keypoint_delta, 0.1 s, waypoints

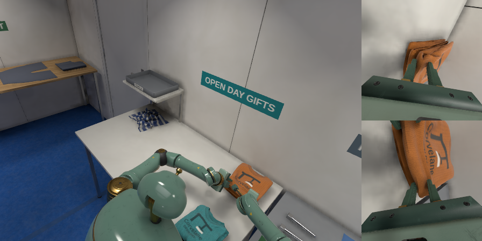R 411 928 666, 39 68 62, 49 -72 48, 28. L 316 921 758, 63 67 39, 47 -73 50, 28. Base. Camera 997, 3 56 83, 100 -5 0

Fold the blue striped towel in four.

R486496487500500500500500500 L487496488499501498499501498 B500499500
